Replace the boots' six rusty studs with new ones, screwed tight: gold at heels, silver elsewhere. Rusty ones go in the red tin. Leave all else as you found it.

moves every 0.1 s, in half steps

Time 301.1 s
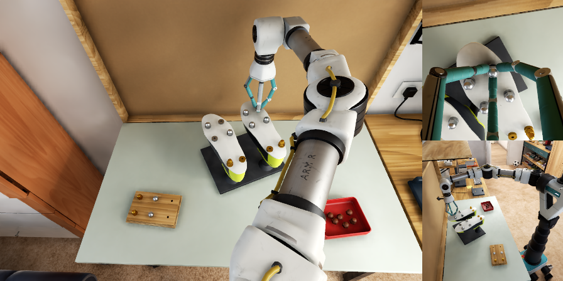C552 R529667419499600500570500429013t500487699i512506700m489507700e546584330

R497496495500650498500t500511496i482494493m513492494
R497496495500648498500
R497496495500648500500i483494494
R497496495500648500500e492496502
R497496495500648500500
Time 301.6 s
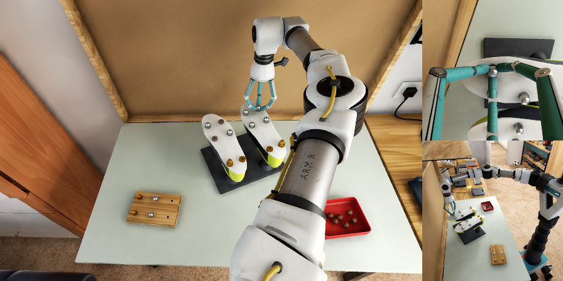C552 R529668419500600500478500402013t500487699i512506699m489506699e545583331

R497496495500648500500
R497496495500648500500
R497496495500650500500
R497496495500650500500
R497496495500650500500
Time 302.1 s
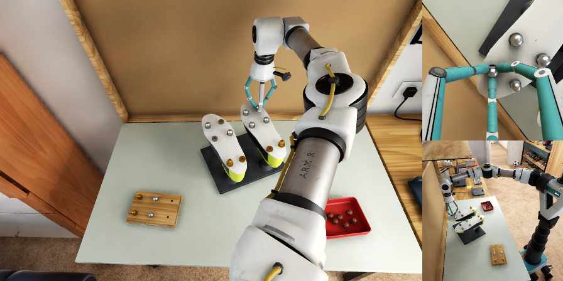C552 R529668419500600500406500466013t500487699i511506699m488506699e545582331

R497496495500648500500
R497496495500648500500
R497496497500648500500m516493494
R497496497500648500500
R497496497500642500500
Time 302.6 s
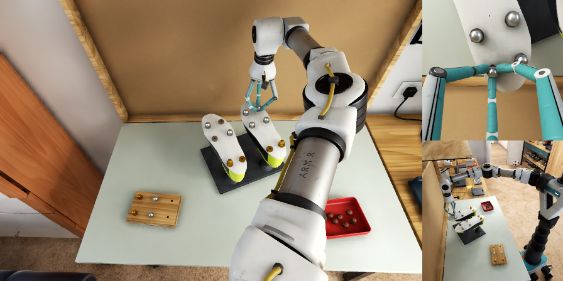C552 R529668419500600500420500561013t500488699i510507699m488506699e545582331

R497496497500604500500t500509497i487494495m514494495
R497496497500562500500
hold
Ri486494495m515494495
hold
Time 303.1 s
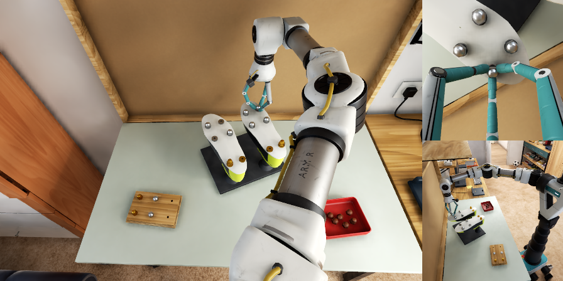C552 R529668419500600500456500590013t500488699i510507699m488506699e545582331

hold
R497496497502496500500t500507498i490495496m511495496
R497496497502490500500t500502499i496498499m504498499
R497496497500478500500t500499500i501500500m499500500
R497496497500460500500t500499500i501501500m499501500
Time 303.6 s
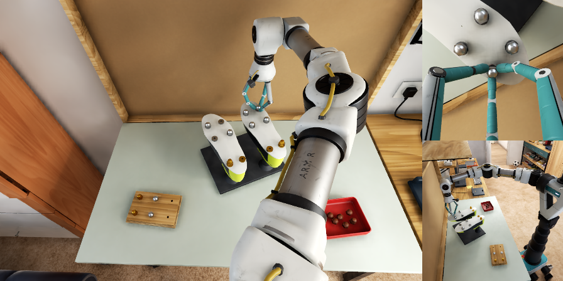C552 R529668419500600500450500587015t500486699i511507700m486506700e545582331

R497496497500426500500t500498500i502501500m499502500e493504504
R499496496500390500500t500498500i502501500m499502500
R499496496500366500500t500497500i503502500m497502500
R499496496500354500500t500497500
R499498496500350500500i502501500
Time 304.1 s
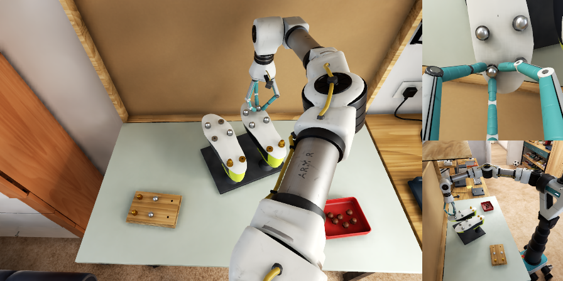C552 R528668419500600500404500528023t500482699i515509700m483509700e545582331

R499498496500348500500t500499500i502501500
R499496496502348500500
R497496497502348500500i501500500
R497496495502348500500m501500500
R497496497500348500500
